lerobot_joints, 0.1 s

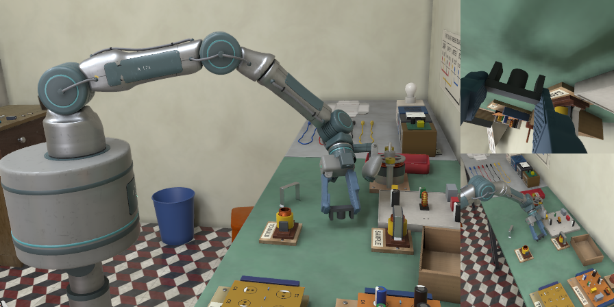R joints 4 75 57 124 -65 -55, 722 -239 53, -8 -75 -66, 99 -10 0, 59. Torso joints 333. Camera 294 -1305 540, 11 95 -28, 99 -14 -6
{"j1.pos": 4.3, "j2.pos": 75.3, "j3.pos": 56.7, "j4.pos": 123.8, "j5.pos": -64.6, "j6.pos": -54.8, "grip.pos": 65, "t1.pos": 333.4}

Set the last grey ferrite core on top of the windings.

{"j1.pos": 4.5, "j2.pos": 66.9, "j3.pos": 73.3, "j4.pos": 115.3, "j5.pos": -54.7, "j6.pos": -50.5, "grip.pos": 52, "t1.pos": 333.4}
